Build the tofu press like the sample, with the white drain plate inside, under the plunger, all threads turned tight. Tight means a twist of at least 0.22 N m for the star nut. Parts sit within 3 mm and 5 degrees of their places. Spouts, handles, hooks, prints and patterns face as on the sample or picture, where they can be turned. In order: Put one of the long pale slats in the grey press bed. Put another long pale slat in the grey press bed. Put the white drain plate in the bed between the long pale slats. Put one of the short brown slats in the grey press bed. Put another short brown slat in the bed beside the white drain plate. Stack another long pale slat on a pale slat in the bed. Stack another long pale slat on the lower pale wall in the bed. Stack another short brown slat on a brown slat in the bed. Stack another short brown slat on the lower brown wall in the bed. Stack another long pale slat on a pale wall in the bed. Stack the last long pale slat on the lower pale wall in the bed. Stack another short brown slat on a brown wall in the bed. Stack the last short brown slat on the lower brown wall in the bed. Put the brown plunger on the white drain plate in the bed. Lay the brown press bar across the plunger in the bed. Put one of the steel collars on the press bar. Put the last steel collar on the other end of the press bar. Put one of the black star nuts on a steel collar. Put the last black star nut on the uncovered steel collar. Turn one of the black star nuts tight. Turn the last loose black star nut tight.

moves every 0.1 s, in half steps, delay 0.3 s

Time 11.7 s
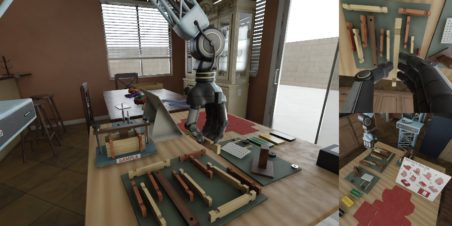C517 R526559380500600500588500547008t500483675i530514678m500514678r470514678e445410364

R412496581500502500500
R410498578
R409498576502502500500
R411498577
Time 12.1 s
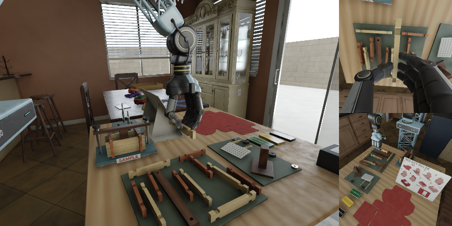C517 R507556399501600500589499546008t500483675i530514678m500514678r470514678e431402373

R413498577502502500500
R414498579
R415498584
R422498590500502500500
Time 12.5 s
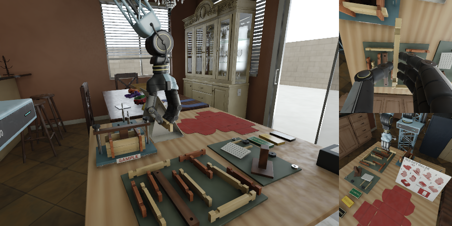C517 R489555415502600500590498545008t500483675i530514678m500514678r470514678e421397380

R427500593500502498500
R434498597
R438498600502500500500
R447498604502502500500e473510551
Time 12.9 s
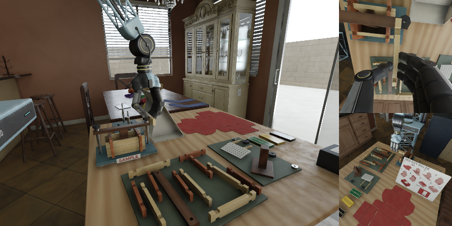C517 R472555433502600500590498543008t500483675i530514678m500514678r470514678e412396388

R452498608e474514555
R458498611
R462498612502500500500
R467498613502502499500
